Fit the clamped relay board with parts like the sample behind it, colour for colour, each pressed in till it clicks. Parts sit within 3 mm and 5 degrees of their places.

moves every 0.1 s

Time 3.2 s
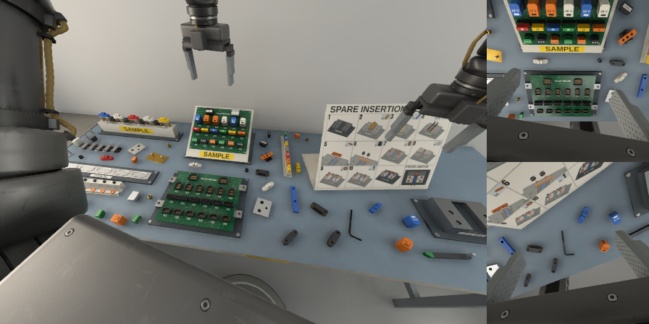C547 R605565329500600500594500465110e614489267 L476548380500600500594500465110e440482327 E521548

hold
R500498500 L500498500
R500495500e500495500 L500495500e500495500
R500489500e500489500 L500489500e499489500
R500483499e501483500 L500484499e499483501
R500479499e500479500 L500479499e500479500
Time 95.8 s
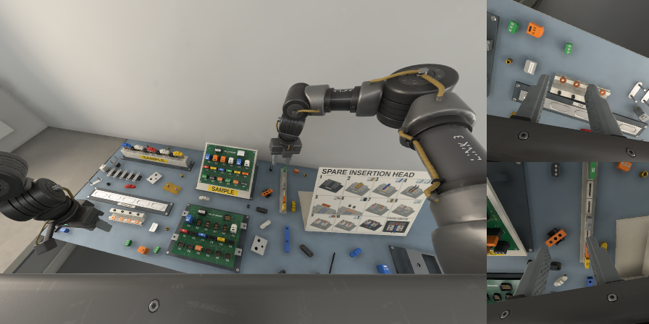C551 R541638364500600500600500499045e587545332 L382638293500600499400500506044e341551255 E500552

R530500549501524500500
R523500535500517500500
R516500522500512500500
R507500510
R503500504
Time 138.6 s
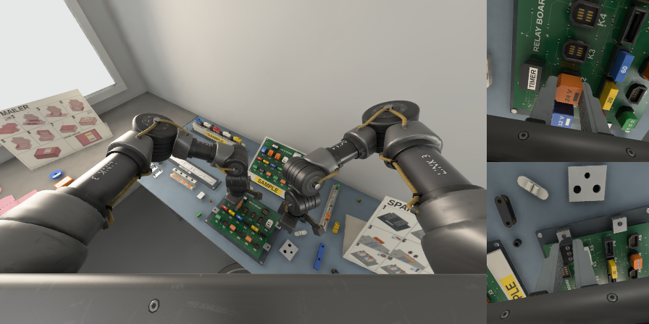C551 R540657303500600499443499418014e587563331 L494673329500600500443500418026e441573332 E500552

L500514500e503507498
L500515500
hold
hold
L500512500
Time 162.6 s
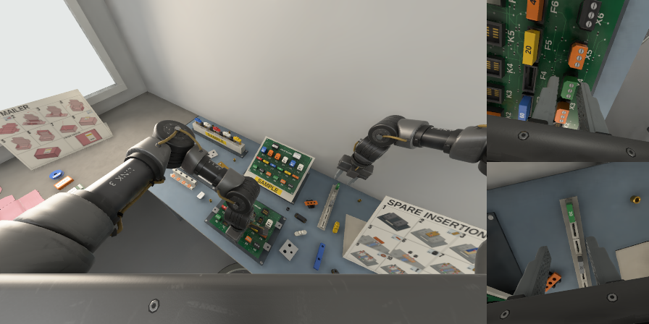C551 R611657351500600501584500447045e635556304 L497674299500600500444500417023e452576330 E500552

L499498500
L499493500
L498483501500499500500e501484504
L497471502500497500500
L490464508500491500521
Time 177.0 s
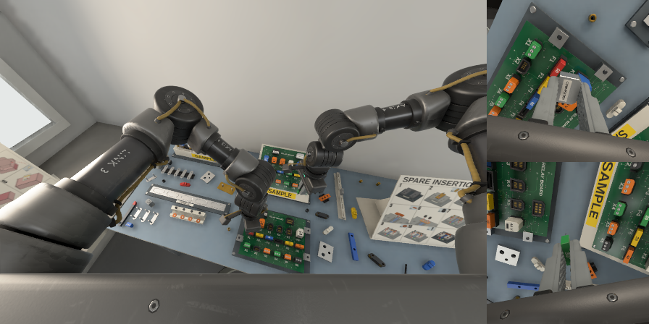C551 R555638328500600501484499599008e605541327 L505657303499600500484500599023e458555330 E500552

B502501426
B501501431
B502501436
B502501441
L499500500 B502501445
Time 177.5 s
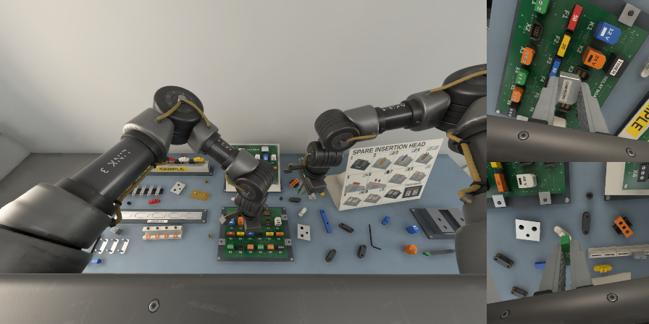C551 R555638328500600501484499599008e606541327 L505657303499600500484500599023e459555330 E500552

B501501450
B501501458
R499500500 B501501465
B501501472
B501501479
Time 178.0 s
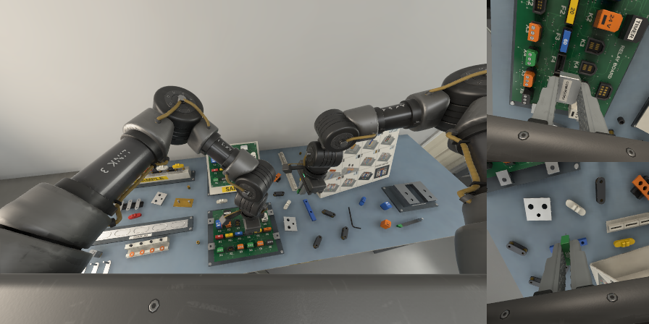C551 R554638328500600501484499599008e607541325 L505657303499600500484500599023e461555331 E500552

L498500500 B501501485
R498500501 L498500500500499499500 B500501492
hold
R499499500
hold
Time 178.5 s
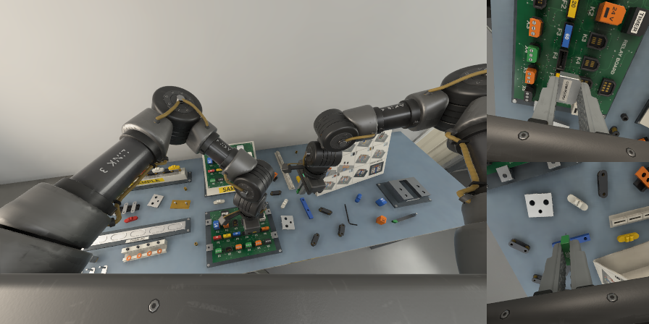C551 R554638328500600500484500599008e608541324 L504657303500600500483500599023e461555331 E500552

hold
hold
hold
L500500501 B500500500
R501504498 L501500505
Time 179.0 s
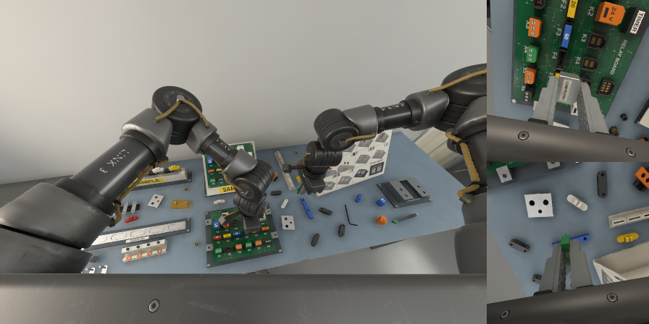C551 R554638328500600500484500599008e608541324 L504657303500600500483500599023e461556331 E500552

R503511497 L502500512
R506521494 L504500524
R508529492 L506501535
R509534491500499500500 L507506541500499500500
R509534491 L507512540
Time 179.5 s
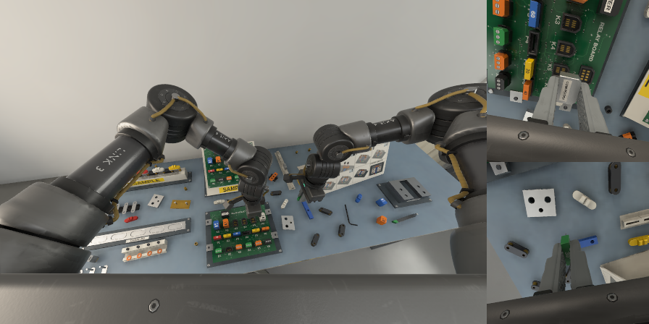C551 R557649325500600500484500599008e610549324 L507658315500600499483501599023e458555332 E500552

R508527492 L505518530
R505518494 L503520519501500500500e501518498
R503509497 L501517509e499520498
L500513503e499519498
L499507500
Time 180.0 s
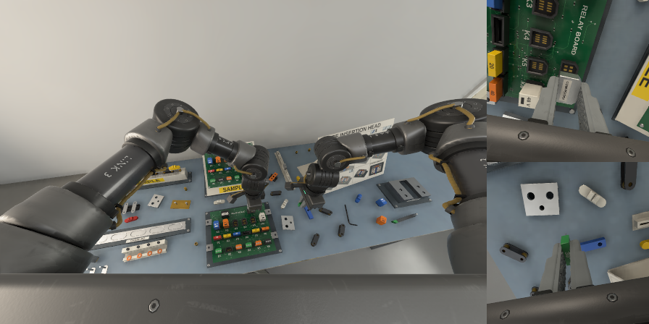C551 R560657323500600500483500599008e612556322 L508667324500600500483500598023e458563331 E500552

hold
L500500500
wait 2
L500510499
L500519500
L500522500
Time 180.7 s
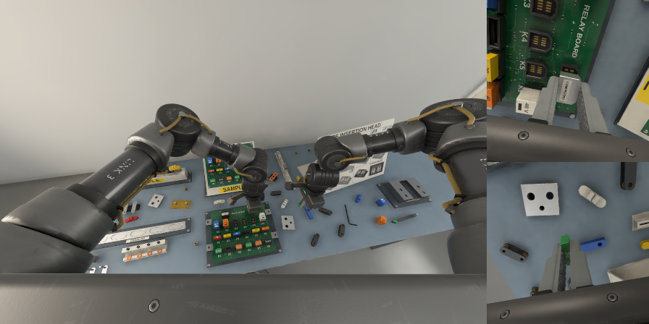C551 R560657323500600500483500599008e612556322 L508669324500600500483500598023e458567331 E500552

L500517500e498517497
L500515499e497522496
L500515500
L500514500
R500501500 L500515500
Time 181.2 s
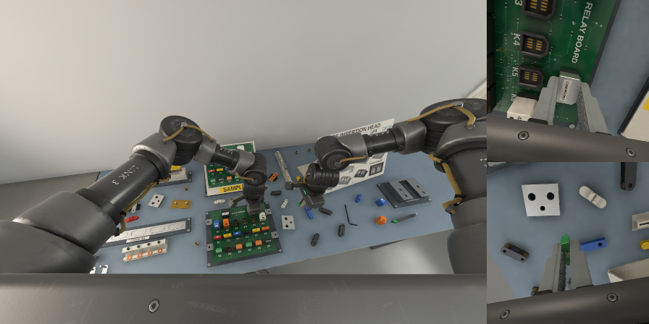C551 R560657323500600501483499599008e612556323 L509675325500600500483500598023e458573330 E500552

hold
hold
L500511499
L500507499
L500502499
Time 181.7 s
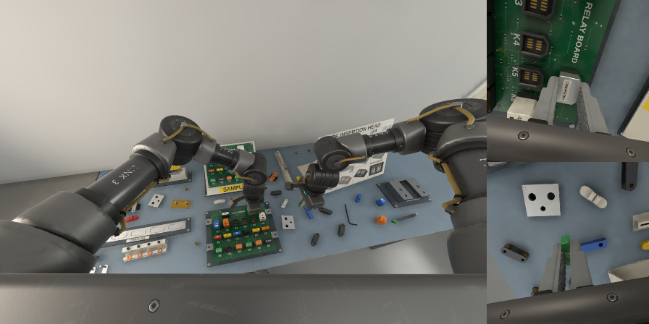C551 R560657323500600501483499599008e612556323 L508675325500600500483500598023e458573330 E500552

L500498499
L500497499
hold
hold
L500497499500500500510
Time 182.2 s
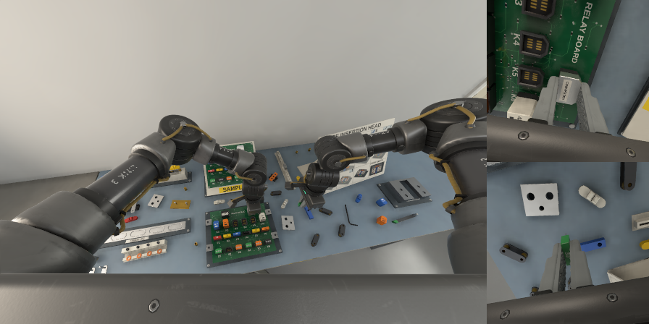C551 R560657323500600500483500599008e612556322 L508675324500600500483500598023e457572329 E500552

hold
hold
L500499500
L500498501
L500493501
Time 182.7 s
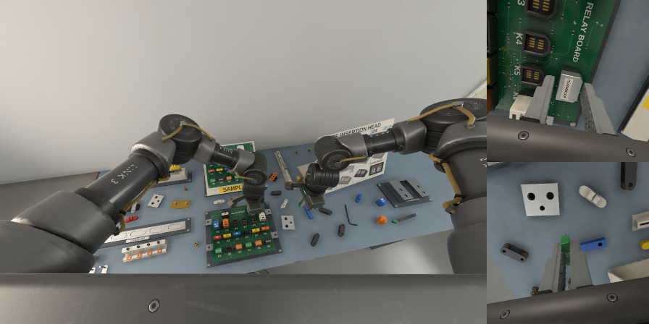C551 R560657323500600500483500599008e612556323 L508674324500600500483500598033e457572330 E500552

L498484500
L496471500500499500500
R496500498 L488464500500497500511
R489500496 L477465501500494500500
R476500491e477500513 L461474502499490500500
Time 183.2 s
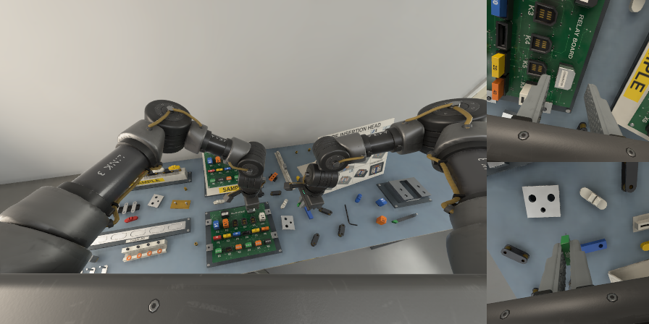C551 R558657322500600500483500599008e610557323 L504661324500600501479499598044e451563333 E500552

R462500486 L446485504499487500500
R448499480 L434493505500484500500
R437499474499499500500 L428498504500483500500
R432499472 L428500504500482500500e429496494
R431500470 L428501504500482500500e430494489
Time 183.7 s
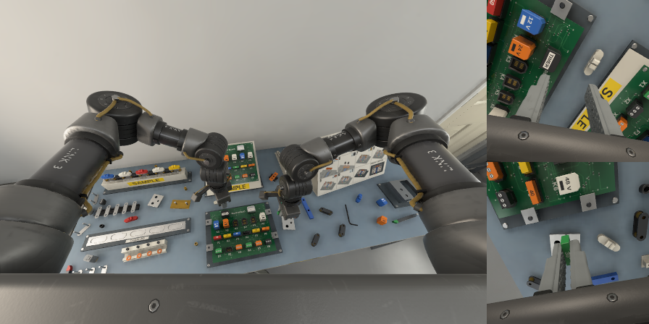C551 R537657314500600500482500598008e583559333 L477657326500600500457500590044e421559333 E500552

R433502472 L429500504500482500500
R438504473 L429500503499482500500
R447508477e437510495 L429500504499482500500
R459513483e454513493 L429500504500482500500
R475516489e472515493 L429500504500482501500
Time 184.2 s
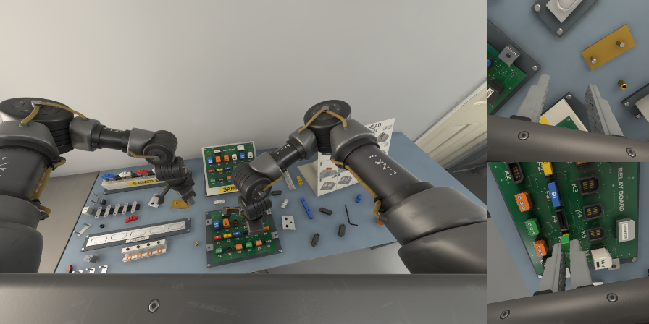C551 R506660301500600500482500598008e550565333 L439657328501600500430501571044e387556322 E500552

R489516495 L430500504500482501500
R497511499 L430500505500482501500
L430500504500483500500
R501501500 L429500504500483500500e459493457
L428500504500482500500
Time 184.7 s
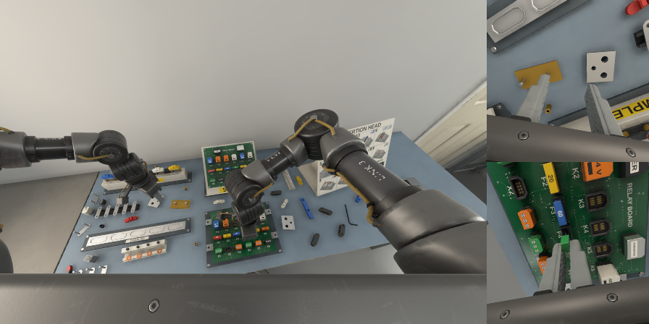C551 R502664299500600500482500598008e547569331 L408657330501600500413500550044e362554301 E500552

L429500505500482500500
L429500504500482501500
L429499504500482501500
L429499504500482501500
R500500500 L429500504500482500500e490499483
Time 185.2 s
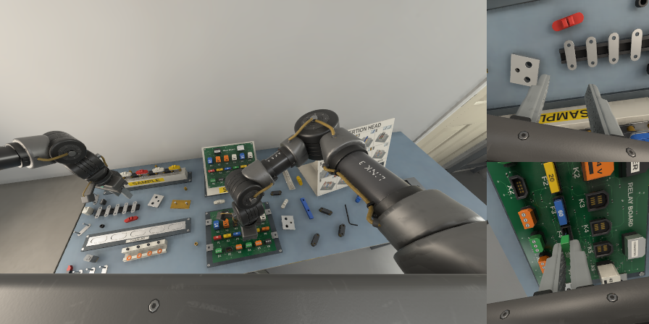C551 R503664299500600500482500598008e547570331 L370657333500600500402500518044e351553285 E500552

L430500504501482500500e493499490
L433500505501483501500
L439499505500485501500
L452500503500488501500
L467500502500491501500
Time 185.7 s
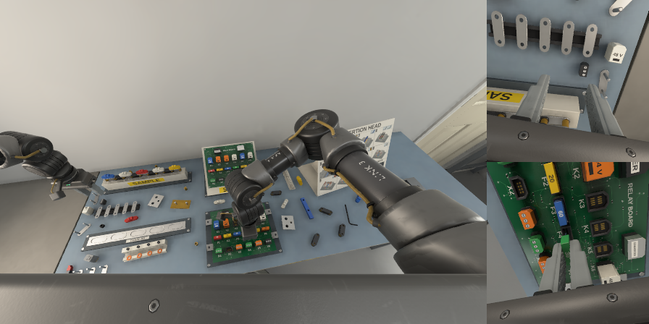C551 R503664299500600500482500598008e547570331 L339657334501600500400501491044e350554284 E500552

L481500502
L492499501500498500500
hold
hold
hold
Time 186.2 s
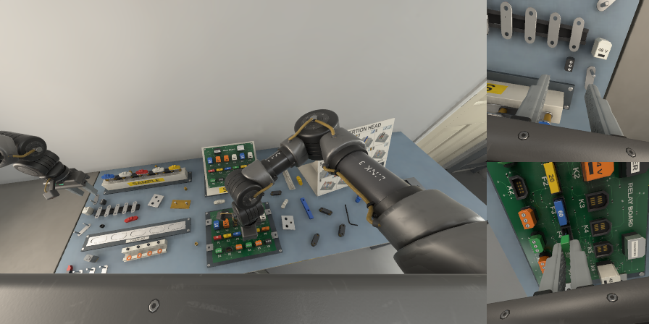C551 R503664299500600500482500598008e547570331 L334657335501600500401501487044e351555285 E500552

R501505500
R502510500
R502514499
R501514500
R500515500
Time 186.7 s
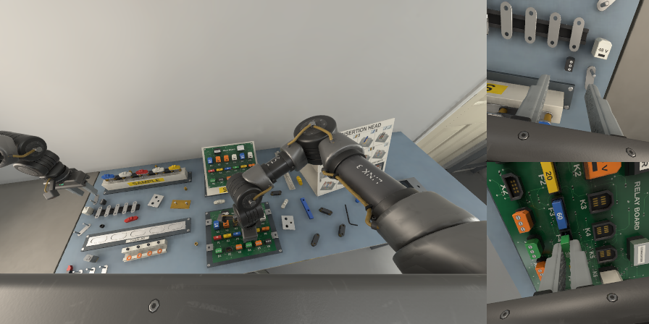C551 R503670299500600500482500598008e548573331 L334657335500600500401501487044e351555285 E500552

R500515500
R500514499
R500515500
R501516500500500500500
hold
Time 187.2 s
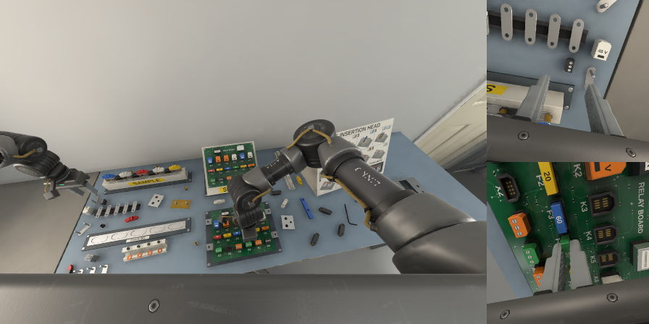C551 R503672300500600501482499598008e548576331 L334657335500600500401500487044e351555286 E500552

R501516500
R500513499
hold
L500500501
R500510500
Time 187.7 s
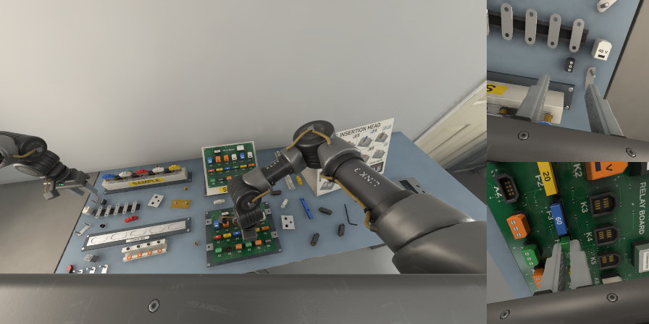C551 R503673300500600501482499598008e548577330 L334657335500600500401500487044e351555285 E500552

R501507500
R501502500
R501497500
R501496500
hold
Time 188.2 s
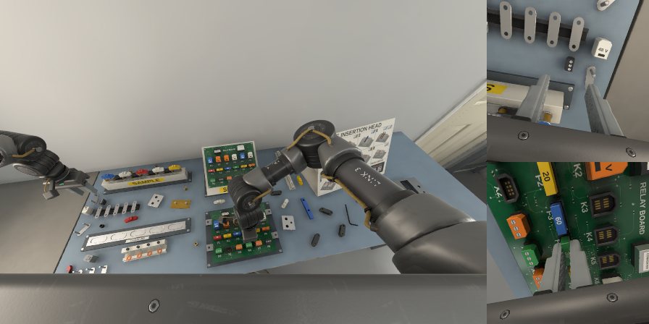C551 R503672299500600500482500598008e548576329 L334657335501600500401501487044e351555284 E500552

hold
hold
hold
R501496500500500500510
hold
hold
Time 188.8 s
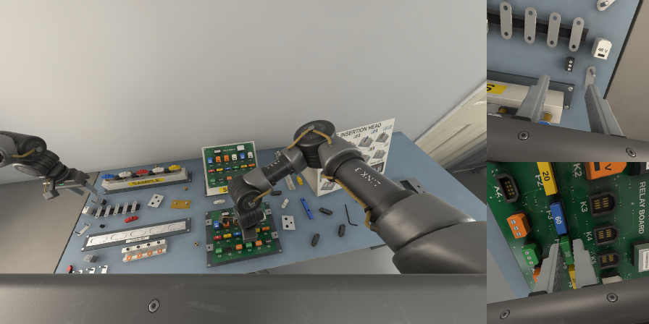C551 R503672299500600500483500598015e549576330 L334657335501600500401501487044e351555284 E500552

R500499499
R500499499
R499496500
R500490501
R503479501500501500500e500481505
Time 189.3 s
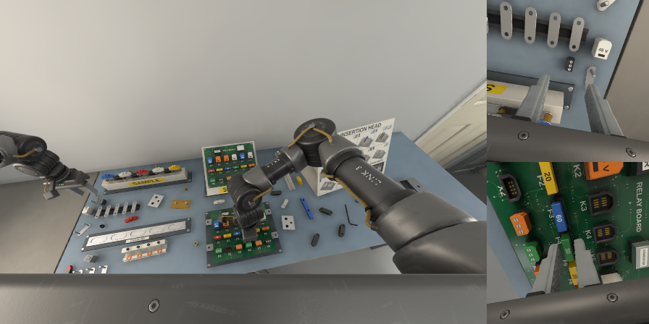C551 R503670299500600500482500598018e548575330 L334657335501600500401501487044e351555284 E500552

R510470502500503500527
R522468504500506500500
R536473507500509500500
R551484510500513500500
R563493512500516500500
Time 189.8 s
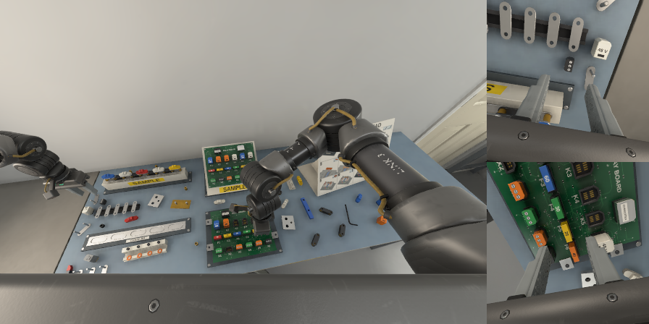C551 R516657302499600501494499600045e561564334 L334657335501600500401501487044e351555285 E500552

R570499513499518499500e575493496
R571500514500519500500e580491489
R570500514500519500500
R569500513500518500500
R571500513500518499500
